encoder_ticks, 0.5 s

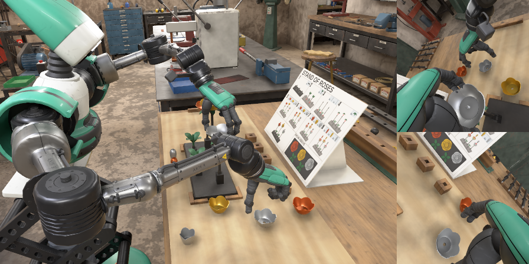R joints 96 69 -87 101 80 -51 13, 585 -283 85, 1 0 -100, 93 37 1, 87, tips 15 -4 124, 24 98 125, 6 97 125, -10 40 66, -21 39 60. L joints 116 20 -89 98 83 -63 36, 499 -107 210, 2 0 -100, -69 73 -1, 69, tips 15 -4 124, 24 -89 125, 6 -88 125, -10 -42 59, -21 -40 54. Torso joints 188. Base. Camera 360 -895 598, 9 89 -44, 99 -12 -4
3142,2834,1054,3196,2955,1462,2198,87,15,-4,124,24,98,125,6,97,125,-10,40,66,-21,39,60,3363,2278,1040,3162,2988,1331,2456,69,15,-4,124,24,-89,125,6,-88,125,-10,-42,59,-21,-40,54,188,0,0,2048

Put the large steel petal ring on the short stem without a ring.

3139,2833,1053,3195,2954,1465,2198,87,15,-5,124,24,98,125,6,97,125,-10,40,65,-21,40,60,3350,2279,1035,3171,2965,1338,2471,51,16,-10,125,23,-85,125,7,-85,125,-10,-42,59,-21,-40,53,189,0,0,2048
